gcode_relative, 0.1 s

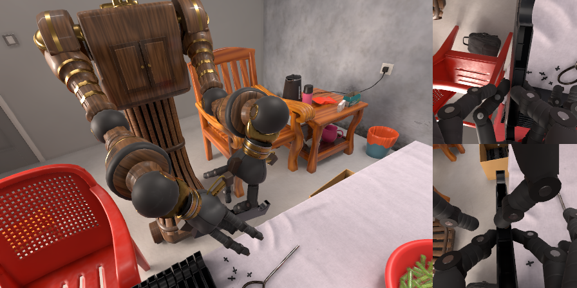R 680 27 92, -10 61 -79, 99 8 -7, 10, tips 0 -16 144, 23 78 145, 0 12 146, -23 78 145. L 664 47 116, -6 -39 -92, 99 9 -10, 17, tips 0 16 143, 23 -103 129, 0 -18 147, -23 -103 129. Camera 990 -112 528, -78 32 -54, 44 89 -11

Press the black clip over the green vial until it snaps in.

T1 G91 G1 X0.0 Y0.0 Z0.0 A0.0 B0.0 C0.0 S0.0
T2 G91 G1 X0.2 Y0.0 Z-1.3 A0.2 B0.1 C-0.2 S22.9
